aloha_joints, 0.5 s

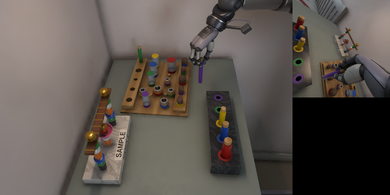R joints 121 99 73 128 -87 -67 1, 397 -266 183, 1 -1 -100, 88 48 0, 6, tips 13 30 104, 20 49 105, 4 50 105, -8 36 47. Torso joints 731. Base. Camera 498 424 687, 10 -72 -68, -99 -5 -10
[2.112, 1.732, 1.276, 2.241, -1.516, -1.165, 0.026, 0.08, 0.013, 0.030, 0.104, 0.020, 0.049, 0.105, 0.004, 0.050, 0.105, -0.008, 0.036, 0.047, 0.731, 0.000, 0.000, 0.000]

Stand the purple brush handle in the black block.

[2.014, 1.919, 1.278, 2.437, -1.462, -1.130, -0.187, 0.00, 0.014, 0.040, 0.101, 0.019, 0.043, 0.103, 0.004, 0.045, 0.103, -0.008, 0.036, 0.047, 0.731, 0.000, 0.000, 0.000]
